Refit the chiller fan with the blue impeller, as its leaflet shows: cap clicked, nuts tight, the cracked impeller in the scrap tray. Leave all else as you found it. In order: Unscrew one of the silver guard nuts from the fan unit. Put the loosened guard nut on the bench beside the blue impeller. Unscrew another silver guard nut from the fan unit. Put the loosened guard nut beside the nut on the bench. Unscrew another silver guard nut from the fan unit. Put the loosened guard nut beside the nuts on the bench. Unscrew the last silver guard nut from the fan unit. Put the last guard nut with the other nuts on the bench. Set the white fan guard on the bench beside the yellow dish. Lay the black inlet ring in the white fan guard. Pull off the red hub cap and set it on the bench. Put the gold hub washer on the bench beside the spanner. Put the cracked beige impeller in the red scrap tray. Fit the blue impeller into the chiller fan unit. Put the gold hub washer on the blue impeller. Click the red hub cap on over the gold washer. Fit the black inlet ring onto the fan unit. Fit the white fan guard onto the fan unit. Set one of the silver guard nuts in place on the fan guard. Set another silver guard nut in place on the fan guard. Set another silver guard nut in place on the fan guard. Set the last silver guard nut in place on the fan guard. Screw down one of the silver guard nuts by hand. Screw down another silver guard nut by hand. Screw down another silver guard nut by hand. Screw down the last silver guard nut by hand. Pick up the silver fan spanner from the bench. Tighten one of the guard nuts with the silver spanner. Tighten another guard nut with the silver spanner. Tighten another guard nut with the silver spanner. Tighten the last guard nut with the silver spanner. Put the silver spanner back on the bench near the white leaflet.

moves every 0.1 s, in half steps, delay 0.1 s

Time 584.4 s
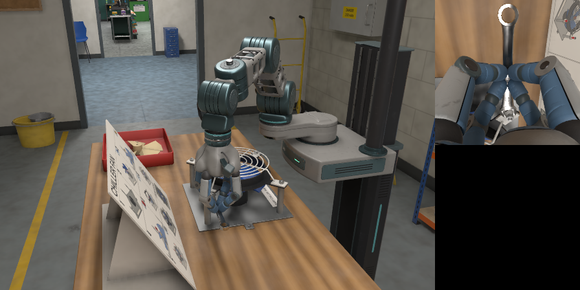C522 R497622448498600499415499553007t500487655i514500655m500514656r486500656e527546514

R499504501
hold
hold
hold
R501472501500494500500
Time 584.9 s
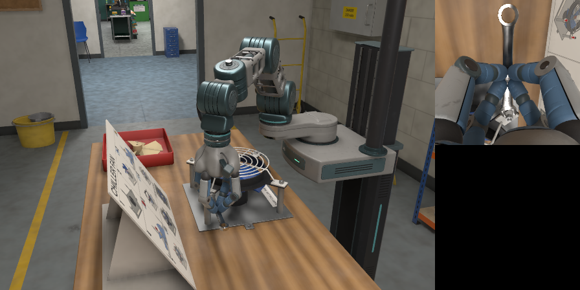C522 R497623449498600499415499553007t500487655i514500655m500514656r486500656e527546514

R506444506500484500500
R531428526500460500500
R558432550501436501500
R579442568501424501500
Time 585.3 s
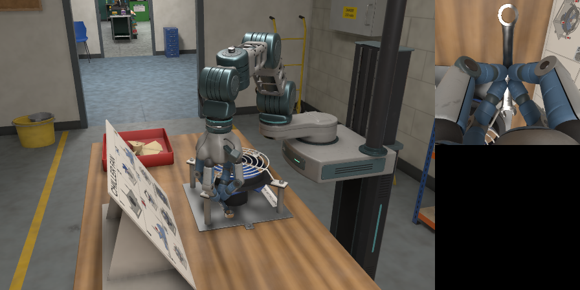C522 R499614451499600499408499540007t500487655i514500655m500513656r486500656e529542518

R589456578503422500500
R594470581504422499500
R597480584504422499500
R598488586504422499500
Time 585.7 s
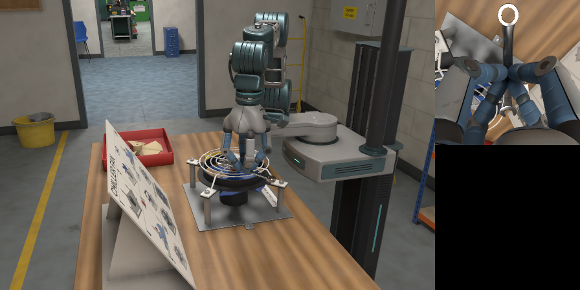C522 R519603468498600499403498477007t500487655i514500655m500513656r486500656e539528541

R598494586503422497500
R598504586503422497500
R598514586504422499500
R596528583503422500500
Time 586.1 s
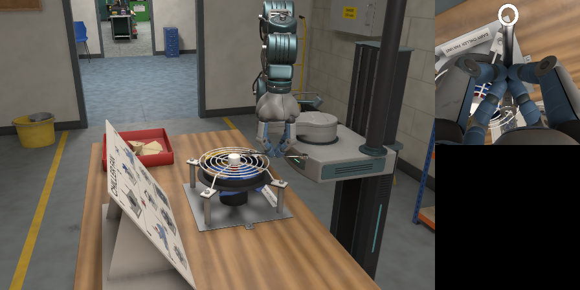C522 R538603484499600498426498433007t500487655i514500655m500513656r486500656e544524556

R589542576503422497500
R569560561503420497500
R546572541503426497500
R524568521501452499500
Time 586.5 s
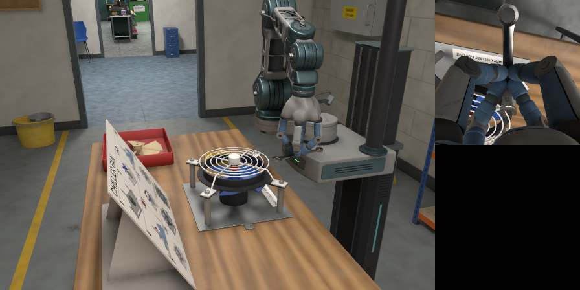C522 R557614501499600499482499402007t500487655i514500655m500513656r486500656e546522567

R507554507501480499500
R501530501
R500510500
hold
